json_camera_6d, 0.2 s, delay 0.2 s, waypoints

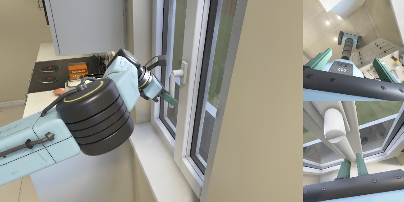R 67 -5 728, 71 47 53, 28 50 -82, 17. L -462 -145 588, -1 87 50, 91 22 -36, 110. Camera 1732, 1 -87 -50
{"right": {"position": [0.067, -0.005, 0.728], "rotation": [0.647, -0.729, -0.222, 0.284, 0.502, -0.817], "gripper": 0.017}, "left": {"position": [-0.462, -0.145, 0.588], "rotation": [0.417, -0.448, 0.791, 0.909, 0.218, -0.356], "gripper": 0.110}}

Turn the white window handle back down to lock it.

{"right": {"position": [0.065, -0.012, 0.741], "rotation": [0.638, -0.726, -0.258, 0.311, 0.549, -0.775], "gripper": 0.050}, "left": {"position": [-0.463, -0.146, 0.591], "rotation": [0.417, -0.446, 0.792, 0.909, 0.217, -0.357], "gripper": 0.110}}
